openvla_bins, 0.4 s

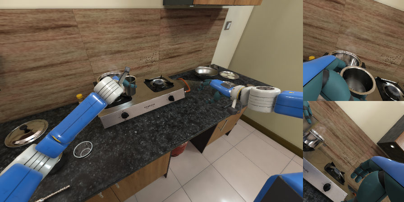R 261 -29 574, -24 35 91, -36 -90 25, 58, tips 15 10 124, 21 83 125, 4 83 125. L -112 -88 606, 55 1 84, 77 39 -51, 53, tips 15 -12 124, 21 -80 125, 4 -81 125. Base. Head -9 38. Camera 1419, 0 -78 -62

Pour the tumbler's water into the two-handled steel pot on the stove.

128 128 128 128 128 128 154 128 128 128 128 128 128 128 128 128 80 97 155 125 127 131 101 128 128 128 128 128 128 128 128 128 128 128 128 128 128
